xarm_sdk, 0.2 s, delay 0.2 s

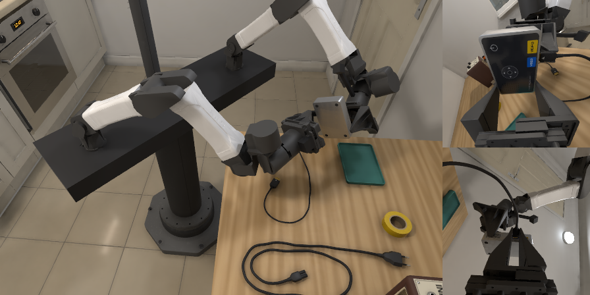R 505 115 179, 7 98 17, -46 -11 88, 14. L 578 145 163, 28 -92 -27, -87 -13 -47, 70. Camera 780 -448 681, -51 47 -72, 69 72 -2
right.set_servo_cartesian([504.6, 114.8, 179.1, 79.3, 26.4, 170.9])
right.set_gripper_position(156)
left.set_servo_cartesian([578.0, 144.5, 162.8, -120.1, -57.4, -136.8])
left.set_gripper_position(789)

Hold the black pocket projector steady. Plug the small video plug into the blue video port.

right.set_servo_cartesian([507.2, 115.9, 179.7, 78.9, 27.0, 170.8])
right.set_gripper_position(42)
left.set_servo_cartesian([576.3, 144.8, 161.3, -120.0, -57.3, -137.3])
left.set_gripper_position(673)
